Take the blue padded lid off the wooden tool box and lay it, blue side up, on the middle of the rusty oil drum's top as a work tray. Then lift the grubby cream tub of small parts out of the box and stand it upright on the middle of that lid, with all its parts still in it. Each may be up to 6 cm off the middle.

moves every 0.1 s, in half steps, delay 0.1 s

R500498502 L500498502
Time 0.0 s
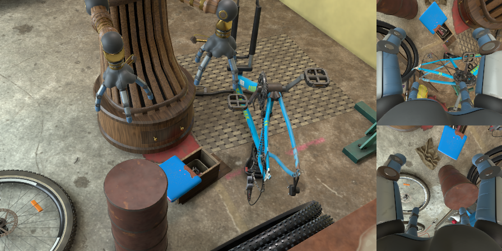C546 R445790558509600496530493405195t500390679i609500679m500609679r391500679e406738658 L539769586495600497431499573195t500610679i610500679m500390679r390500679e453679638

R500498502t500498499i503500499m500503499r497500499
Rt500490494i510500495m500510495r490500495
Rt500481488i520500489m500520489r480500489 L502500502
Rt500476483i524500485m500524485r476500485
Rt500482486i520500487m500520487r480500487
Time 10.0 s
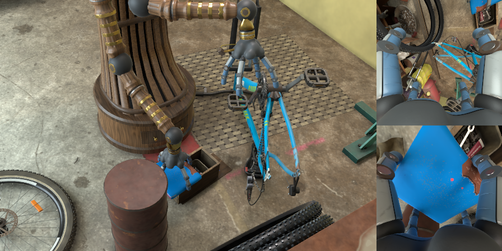C546 R497917567501600500566500425195t500385675i607500679m499617674r396500679e431796630 L571765567514591462413530539195t500610679i610500679m500390679r390500679e461711620

R500392502491500494500
R499392504487502493500
R501392504483502492500
R501392506480500490500
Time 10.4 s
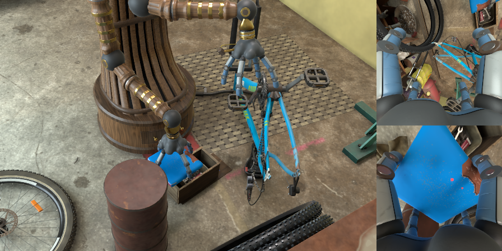C546 R497893567505600492565491425195t500385675i607500679m499617674r396500679e420800643 L571765567514591462413530539195t500610679i610500679m500390679r390500679e461711620

R501390506476500487500
R501390504472502486500
R502392502472502486500
R500392502472502486500
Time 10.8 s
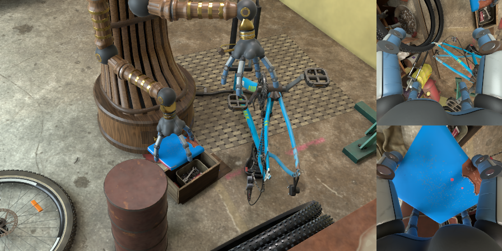C546 R497869568515596475563471428195t500385675i607500679m499617674r396500679e410801656 L571765567514591462413530539195t500610679i610500679m500390679r390500679e461711620

R496392497474502486500t500531508i445499505m501450510r553501504
R494392491480502488500
R490396480486502491500
R482404461491502496500
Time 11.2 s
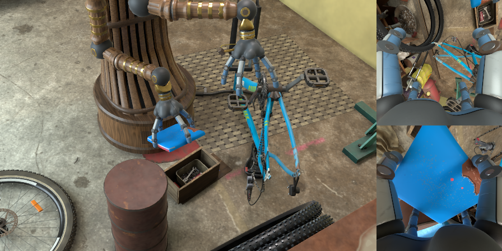C546 R497845566524587458558452434195t500385675i607500679m500617674r396500680e404800665 L571765567514591462413530539195t500610679i610500679m500390679r390500679e461711620

R471416443498502500500
R463438425507502504500
R459458412513500507500
R457474403520500510500
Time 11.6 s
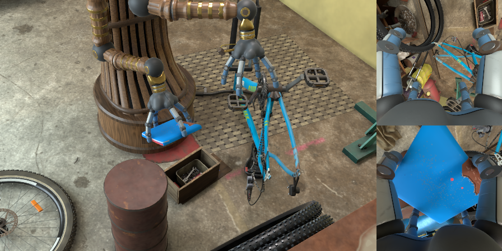C546 R490826551524587458557452433195t500385675i607500679m500617674r396500680e411801653 L571765567514591462413530539195t500610679i610500679m500390679r390500679e461712620

R453484400526502514500
R453490400527502516500
R455494401529502516500
R455498401527502516500
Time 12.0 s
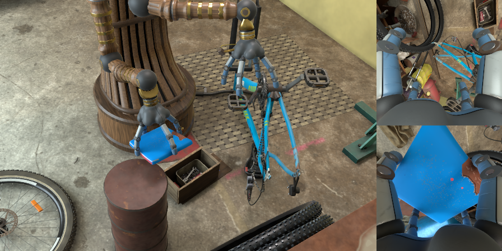C546 R480824532516595473560469426195t500385675i607500679m500617674r396500680e421798634 L571765567514591462413530539195t500610679i610500679m500390679r390500679e461712620

R453500400525502516500
R453504402522502513500
R455508405518502512500
R457512413511502508500
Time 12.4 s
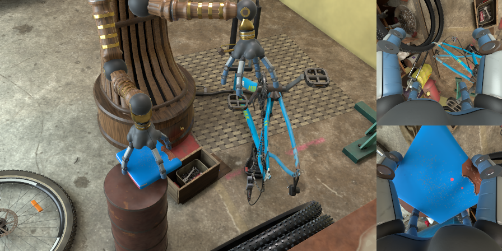C546 R470826510505600494562492422195t500385675i607500679m500617674r396500680e430788607 L571765567514591462413530539195t500610679i610500679m500390679r390500679e461711620

R463514423503502505500
R473518445
R483520466
R491520484
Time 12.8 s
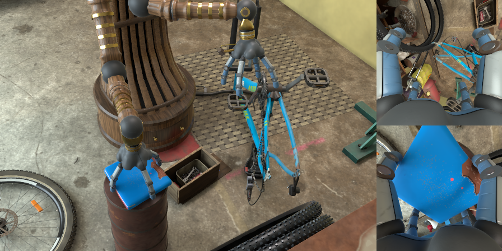C546 R461830493500600501561501421195t500385675i607500679m500617674r396500680e431778591 L571765567514591462413530539195t500610679i610500679m500390679r390500679e461711620

R498516498498500500500
R502506502
hold
hold
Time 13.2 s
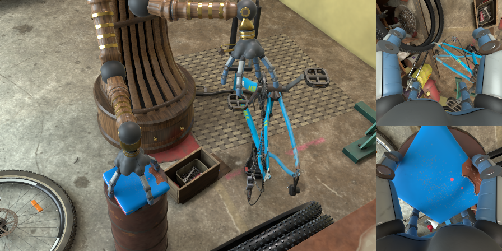C546 R460834491500600500561500421195t500385675i607500679m500617674r396500679e430777590 L571765567514591462413530539195t500610679i610500679m500390679r390500679e461711620

R502502502t499522507i458500506m501463509r540501505
Rt500508503i486500504m500488505r513500504
Rt500499500i501500500m500501500r499500500
Rm500502499
Rt500499500i501500500m500502498r499501500
Rt500499500i501500500m500502498r499501501
Rt500495497i506500497m500505496r493501498
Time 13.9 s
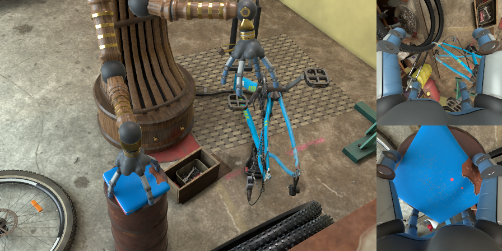C546 R461834491500600500561500421195t500382674i610500678m499620673r393499679e431777590 L571765567514591462413530539195t500610679i610500679m500390679r390500679e461711620

Rt500492494i513500492m500512492r484501491
Ri515501490m500513492r480501487
Rt500498497i510500494m500508495r484500489
Rt500501500i504500498m500502499r494500496
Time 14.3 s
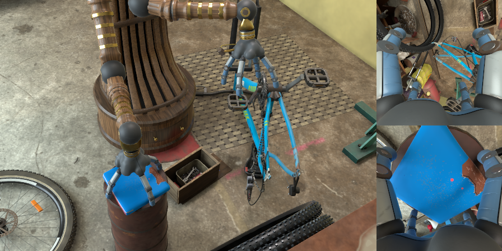C546 R461835491500600500561500421195t500374669i621500672m499630666r380500672e430777590 L571765567514591462413530539195t500610679i610500679m500390679r390500679e461711620

Rm500497501r501500501
R500494502t500497499i503500498m500501500r500500499
R500478502t500493495i507500495m501506498r495500497
R500460502498500500500t500494495m501505498r494500496
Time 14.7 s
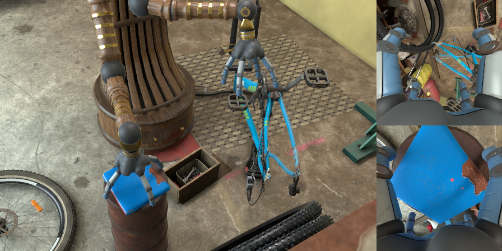C546 R460834491500600500561500421195t500374669i625500669m499631665r374500668e430777590 L571765567514591462413530539195t500610679i610500679m500390679r390500679e461711620

R500448502490500498500m500500499
R499444504485500495500m500496501
R499446504485500495500
R499454504486500497500
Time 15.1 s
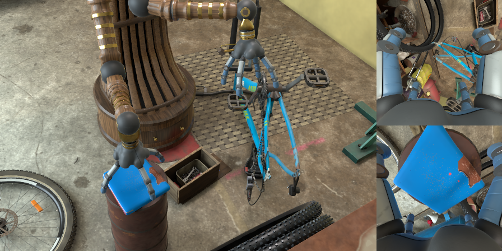C546 R460824491503600493561493421195t500368664i632500665m500633664r368500665e430779593 L571765567514591462413530539195t500610679i610500679m500390679r390500679e461711620

R502476502492500498500
R502492500
hold
R500498502
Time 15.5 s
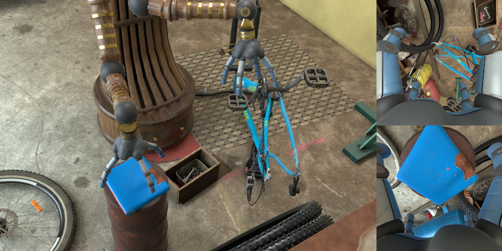C546 R460818491504599487561487422195t500368664i632500665m500631665r368500665e429781595 L571765567514591462413530539195t500610679i610500679m500390679r390500679e461711620

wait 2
Rt500501501i501500500m500500501r499500500
Rt500506505i504500498m500494504r496500499
Rt500514511i509500496m500486510r490500496
Rt500519513i510500495m500481513r490500495
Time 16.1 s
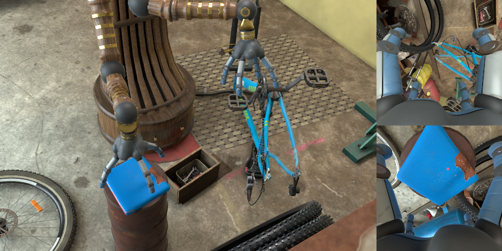C546 R460818491504599487561487422195t500372667i634500664m500629667r365500664e429781595 L571765567514591462413530539195t500610679i610500679m500390679r390500679e461711620

Rt500518510i505500498m500483510r495500498
Rt500509505i501500500m500489506r497500498
Ri502500499r497500498
Ri503500498
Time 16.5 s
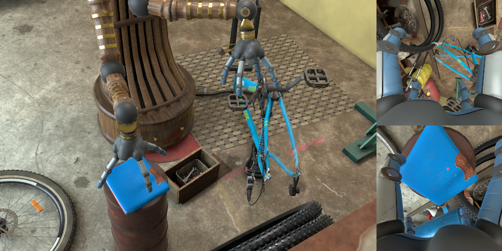C546 R460818491504599487561487422195t500391679i642500660m500611678r357500660e429781595 L571765567514591462413530539195t500610679i610500679m500390679r390500679e461711620

Ri503500498
R507496514498498500500
R520494533498494500500
R532492554498488502500
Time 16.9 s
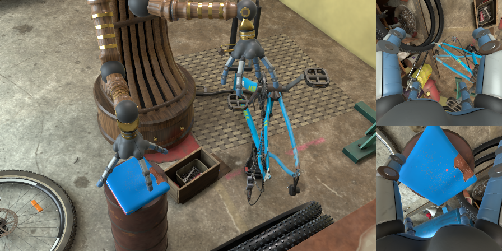C546 R462818493505599487562486422195t500390679i646500658m500610679r354500658e429782596 L571765567514591462413530539195t500610679i610500679m500390679r390500679e461711620

R543492570495484503500
R550498582493480503500
R551504586493476503500
R555510589495472505500
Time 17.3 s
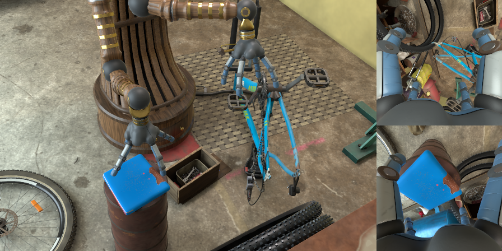C546 R471817509505598483572484432195t500390679i646500658m500610679r354500658e429788607 L571765567514591462413530539195t500610679i610500679m500390679r390500679e461711620

R553516587495468505500
R553522587493466503500
R550528584493468503500
R549532580493468505500
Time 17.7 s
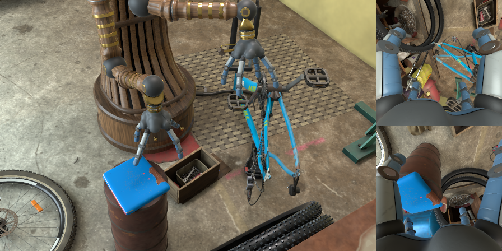C546 R483821528507597478587484453195t500390679i646500658m500610679r354500658e426794621 L571765567514591462413530539195t500610679i610500679m500390679r390500679e461711620

R546536573491466504500
R543542570491466504500t500506500m500494500
R541544568493466503500t500512500m500489500
R539548565493466503500t500504501m500495502
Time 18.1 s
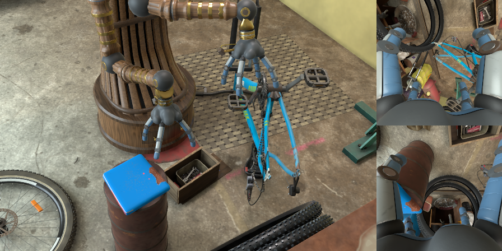C546 R493830544509596474596485478193t500394679i646500658m500606679r354500658e423798634 L571765567514591462413530539195t500610679i610500679m500390679r390500679e461711620

R538552563491466504500t500513503i497500502m500480504r503500503
R536556561491468504500t500500499i500500499m500497500r500499500
R535558558491468502500t500500499i501500499m500501498r500500499
R531562556491466502500t500497498m500506497
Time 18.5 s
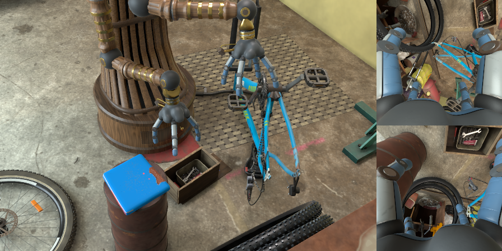C546 R501843557513595471599488505171t500403680i644500659m500593681r355500659e418800645 L571765567514591462413530539195t500610679i610500679m500390679r390500679e461712620

R533566556491466502500t500506501i499500501m500492501r501500500
R532572554491468502500t500519502i493500506m500471502r504500504
R530576551491466502500t500500499i501500500m500501499r499500500
R530580551491466502500r498500499
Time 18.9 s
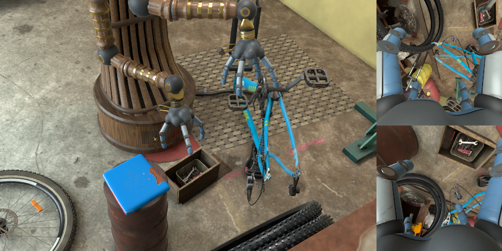C546 R509859569519593470594492532150t500412681i642500660m500582682r357500660e414801653 L571765567514591462413530539195t500610679i610500679m500390679r390500679e461712620

R529584549491470502500t500490498i504500497
R525588546491472502500
R524590540491472502500
R523592537494474501500
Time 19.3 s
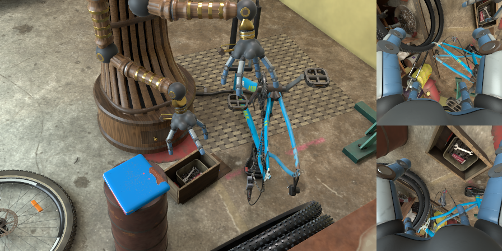C546 R515878580523592469584497554174t500403679i647500657m500597679r354500658e411801657 L571765567514591462413530539195t500610679i610500679m500390679r390500679e461712620

R521592535494478501500
R519588528496486501500
R514582521498494500500
R507570514
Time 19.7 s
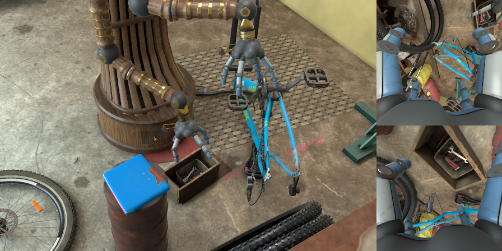C546 R520899587526591469576501565175t500403679i646500657m500597679r354500658e413801655 L571765567514591462413530539195t500610679i610500679m500390679r390500679e461712620

R504554509
R503532505
R502512500
hold
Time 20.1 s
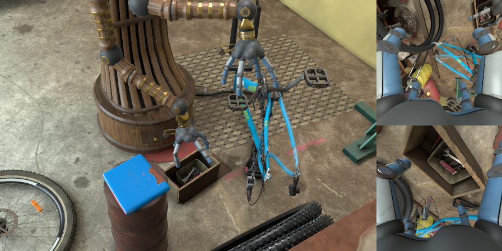C546 R521909589527591469576500565175t500403679i646500657m500597679r354500658e417801652 L571765567514591462413530539195t500610679i610500679m500390679r390500679e461712620

hold
hold
R500504502 L500504502
R500516502e500518498 L500518502e500520500
R500532500e500536500 L500534502e500536500
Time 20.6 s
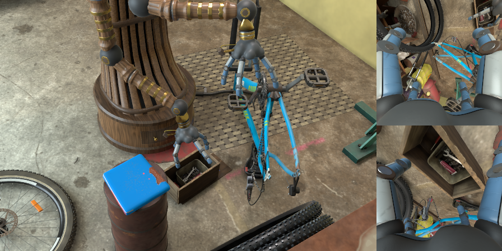C546 R521910589527591469576500565175t500403679i646500657m500597679r354500658e417801651 L571766567514591462413530539195t500610679i610500679m500390679r390500679e461712620

R500542500e500544498 L502542502e500544500
R500542498e502542498 L502540502e500542500
R500534502e500540502 L500532502e500538498
R498518500e498526502 L500518502
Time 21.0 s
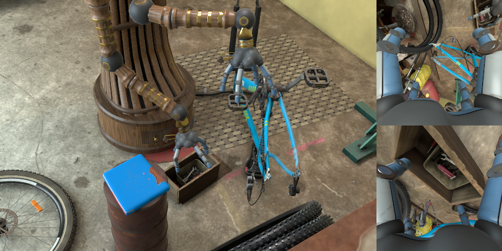C546 R521920589527591469576500565175t500403679i646500657m500597679r354500658e417809651 L571776567514591462413530539195t500610679i610500679m500390679r390500679e461721620

hold
R502498500500498500500
hold
R500500500
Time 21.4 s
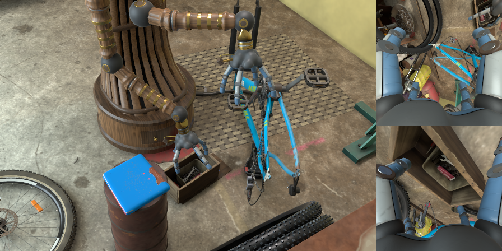C546 R521921589527591469575500566175t500403679i646500657m500597679r354500658e417813652 L571777567514591462413530539195t500610679i610500679m500390679r390500679e461723620

hold
R500514500
R500538500
R500554500
R502560500
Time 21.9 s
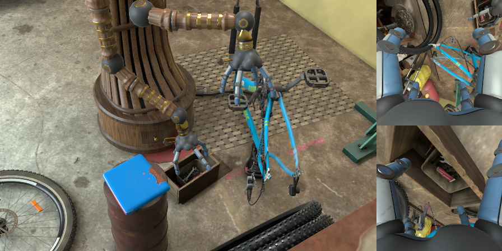C546 R521927588527591469575500566175t500403679i646500657m500597679r354500658e420812648 L571777567514591462413530539195t500610679i610500679m500390679r390500679e461723620

R502560500500498500500
R500560500t500502500m500499500
R500552500t500510500m500493500
R500540502t500515500m500488500
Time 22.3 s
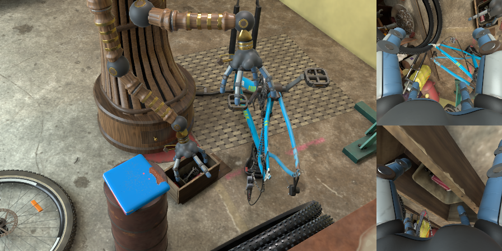C546 R521939588527591469575500566174t500403679i646500657m500597679r354500658e427811643 L571777567514591462413530539195t500610679i610500679m500390679r390500679e461723620

R500524502t500511500m500488500
R500508500m500499500
Rt500502500
Rt500498501i499500501m500487501r501500501
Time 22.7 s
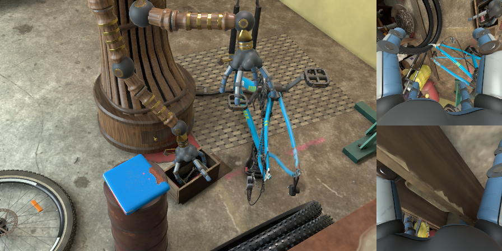C546 R521945588527591469575500567153t500416679i646500657m500589678r354500658e433809639 L571777567514591462413530539195t500610679i610500679m500390679r390500679e461723620

Rt500511501i496500504m500467500r504500504
Rt500524500i492500507m500450495r508500507
Rt500530498i491500508m500454494r509500507
Rt500535497i492500507m500451492r508500507
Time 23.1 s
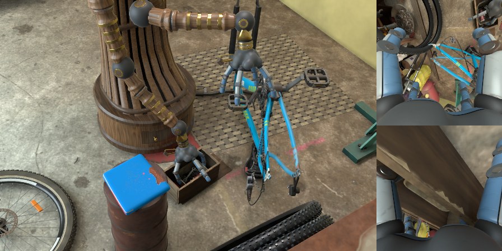C546 R521945588527591469575500566149t500414679i643500661m500583679r358500661e433809639 L571777567514591462413530539195t500610679i610500679m500390679r390500679e461723620

Rt500534496i491500506m500452492r508500506
Rt500530498i493500505m500454493r508500505
Rt500527498m500457494r508500505
R500488500t500525499m500460495r506500504
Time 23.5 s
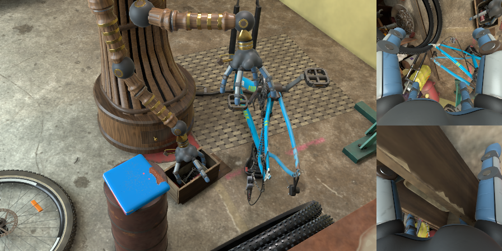C546 R521945588527591470575500566149t500415679i629500671m500584679r368500669e433809639 L571777567514591462413530539195t500610679i610500679m500390679r390500679e461723620

R500472500t500523499i502500499m500463496r507500504
R502452500t500522499m499465496
R500442500t500521499m498466497r504500502
R500434500m498468497r503500501
